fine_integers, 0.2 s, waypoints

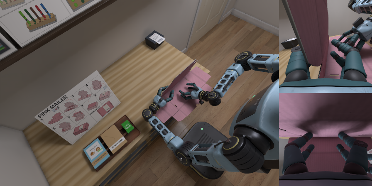R 423 -47 830, 81 -4 -58, 5 100 0, 63, tips 19 -39 131, 19 40 131, -19 40 131, -19 -40 131. L 487 67 901, 7 -100 1, -97 -7 -24, 26, tips 19 22 131, 19 -20 131, -19 -22 131, -19 22 131. Base. Camera 255 477 1774, 37 -27 -89, -71 -70 -8
42277,-4651,82989,499,21876,-268,6281,1864,-3937,13087,1857,3964,13088,-1857,3954,13129,-1857,-3992,13075,48680,6694,90053,11360,-13499,14469,2606,1871,2226,13120,1857,-2000,13061,-1857,-2192,13111,-1857,2180,13100,0,0,0

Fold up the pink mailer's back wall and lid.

42328,-4688,81779,494,22020,-331,7761,2067,-4143,13140,1857,5219,13035,-1857,3957,13121,-1857,-3946,13077,52848,7731,90309,14602,-9862,12287,2663,1871,2226,13117,1857,-2102,13067,-1857,-2153,13106,-1857,2164,13093,5,3,0
